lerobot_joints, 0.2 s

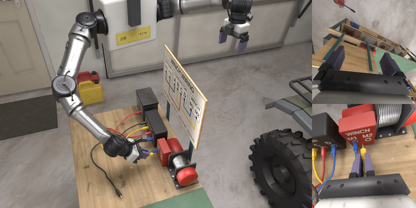R joints 65 40 -94 64 -42 46 -88, 617 -226 88, 15 74 -66, 98 -20 0, 8. L joints 112 37 -92 82 -74 101 -41, 579 225 508, 3 -2 -100, 100 5 3, 94. Torso joints 480. Base. Camera 1232 -548 1026, -63 39 -67, 51 86 1
{"right_j1.pos": 65.4, "right_j2.pos": 40.3, "right_j3.pos": -94.1, "right_j4.pos": 63.6, "right_j5.pos": -41.7, "right_j6.pos": 45.7, "right_j7.pos": -87.7, "right_grip.pos": 9, "left_j1.pos": 111.9, "left_j2.pos": 37.1, "left_j3.pos": -92.0, "left_j4.pos": 81.8, "left_j5.pos": -74.2, "left_j6.pos": 101.5, "left_j7.pos": -41.1, "left_grip.pos": 100, "t1.pos": 480.1, "forward.pos": 0.0, "left.pos": 0.0, "turn_left.pos": 0.0}

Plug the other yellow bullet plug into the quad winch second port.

{"right_j1.pos": 63.6, "right_j2.pos": 35.3, "right_j3.pos": -92.6, "right_j4.pos": 54.5, "right_j5.pos": -40.7, "right_j6.pos": 48.1, "right_j7.pos": -91.4, "right_grip.pos": 0, "left_j1.pos": 111.9, "left_j2.pos": 37.2, "left_j3.pos": -92.0, "left_j4.pos": 81.9, "left_j5.pos": -74.2, "left_j6.pos": 101.4, "left_j7.pos": -41.0, "left_grip.pos": 100, "t1.pos": 480.7, "forward.pos": 0.0, "left.pos": 0.0, "turn_left.pos": 0.0}
